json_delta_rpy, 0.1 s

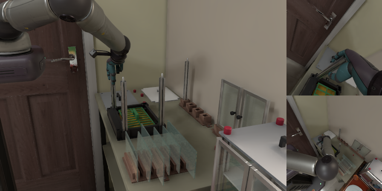R 426 135 178, 1 20 -98, 0 98 20, 35, tips 15 22 124, 23 73 126, 6 71 125, -10 41 66, -21 39 59. Base. Camera 245 -941 506, 27 90 -35, 96 -29 -1

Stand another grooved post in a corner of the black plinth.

{"arm": {"position": {"x": 1.0, "y": 1.0, "z": 18.2}, "index": {"index_x": -0.1, "index_y": -1.4, "index_z": -0.9}}}
